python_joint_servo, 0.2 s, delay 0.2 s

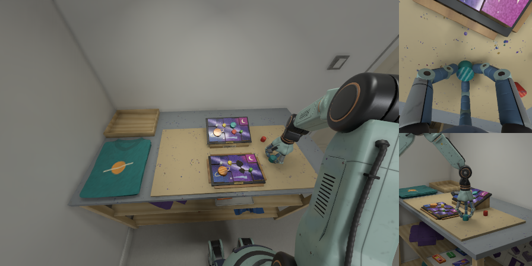R joints 27 31 103 6 39 -24, 426 -227 47, 0 0 -100, 99 -13 0, 33, tips 0 -25 147, 21 12 147, -21 12 147. Torso joints 270. Base. Camera 52 205 678, 68 -4 -74, -6 -100 0
arm.servo_j([0.471, 0.541, 1.800, 0.101, 0.676, -0.414])
arm.gripper.move(0.033)
arm.move_thumb(0.000, -0.025, 0.147)
arm.move_index(0.021, 0.012, 0.147)
arm.move_middle(-0.021, 0.012, 0.147)
torso.move(0.270)
base.move(0.000, 0.000, 0.000)

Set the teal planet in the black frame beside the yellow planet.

arm.servo_j([0.375, 0.432, 1.895, 0.080, 0.683, -0.416])
arm.gripper.move(0.018)
arm.move_thumb(0.000, -0.022, 0.146)
arm.move_index(0.017, 0.010, 0.145)
arm.move_middle(-0.018, 0.010, 0.145)
